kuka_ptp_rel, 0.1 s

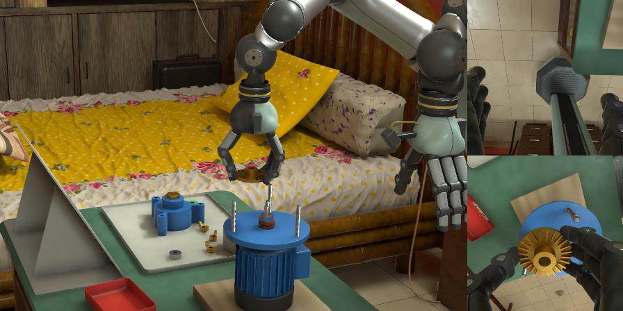R joints 126 18 -125 83 -73 36 -14, 596 -147 282, 0 -1 -100, -97 26 0, 52, tips 0 -36 145, 23 25 146, 0 34 147, -23 26 146. L joints 147 38 -125 118 -74 39 -108, 448 214 338, 0 0 -100, 0 -100 0, 126, tips 0 76 145, 23 -74 147, 0 -74 147, -23 -74 147. Torso joints 688. Base. Camera 1162 1165 781, -36 -88 -31, -93 37 2

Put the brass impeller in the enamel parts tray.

R: PTP_REL {A1 -0.49, A2 1.42, A3 -2.02, A4 -1.43, A5 0.56, A6 -0.09, A7 -4.32}
R: GRIP(37.1)
